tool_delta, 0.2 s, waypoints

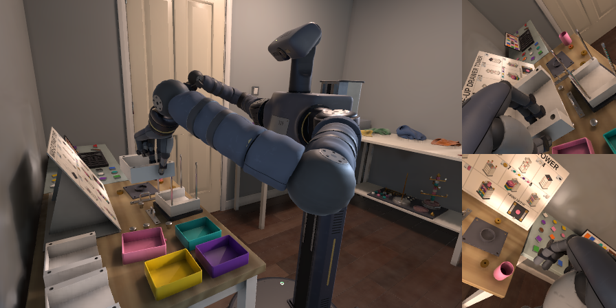R -252 169 1170, 0 100 0, -90 0 -45, 59, tips 15 10 124, 24 84 125, 6 84 125, -10 40 66, -21 39 60. L -177 208 619, -8 99 11, 57 14 -81, 13, tips 14 -32 124, 24 -59 125, 6 -60 125, -10 -42 56, -22 -41 51. Base. Camera 437, 1 26 97, 100 -3 0

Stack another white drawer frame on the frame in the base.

R500500500500500500501t500500500i500500500m500500500r500500500l501500499 L576442497500502503488t503478491i498513495m499511495r500500500l501500500 B500500500
